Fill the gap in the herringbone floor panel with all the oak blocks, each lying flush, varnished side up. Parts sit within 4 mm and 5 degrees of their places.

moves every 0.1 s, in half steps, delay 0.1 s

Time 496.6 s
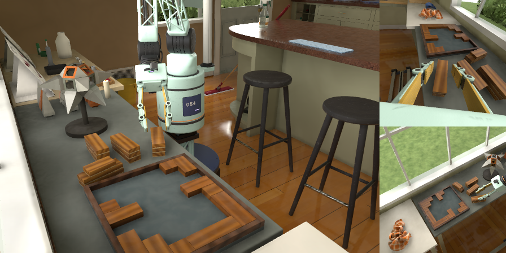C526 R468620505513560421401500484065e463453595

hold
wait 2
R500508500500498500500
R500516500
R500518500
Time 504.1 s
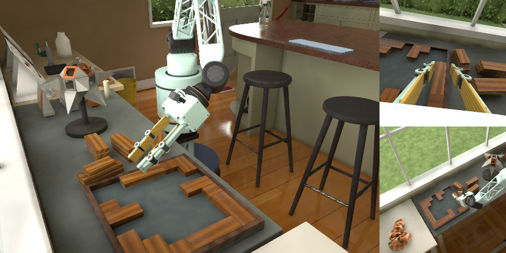C526 R460623452433560457446500584060e507483564

R419474514500486500500
R410482513500484500500
R415486513501484498500
R426492514499486497500
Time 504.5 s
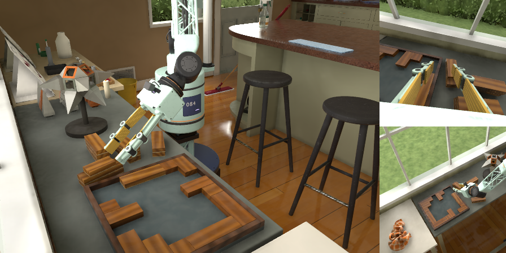C526 R442617455438560450437499577064e494474570

R440500511498490499500
R458506509500494500500
R475510505500496500500
R486512503
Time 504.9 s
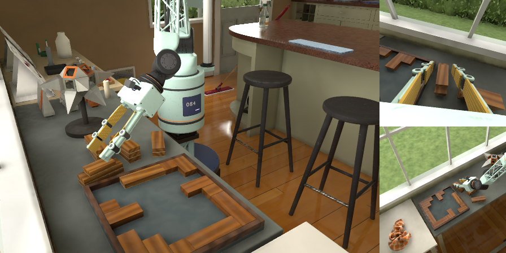C526 R430618457442561445431500573064e483471573

R496510499
hold
hold
R500500500
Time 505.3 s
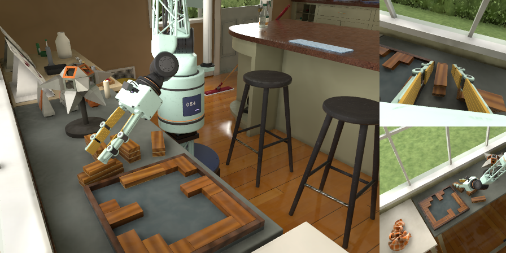C526 R429619458443560445431500572064e481472573

hold
R500502500
R500510500
R500518500
R500522500
R502520501
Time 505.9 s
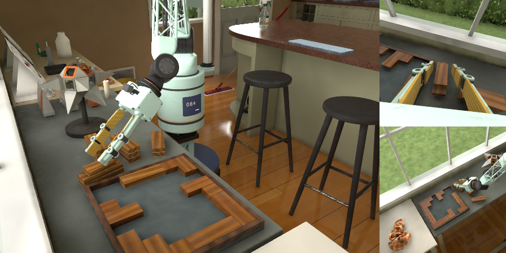C526 R429621457442560445431500572064e481473571

R502514501
R500506500
R500502500
hold
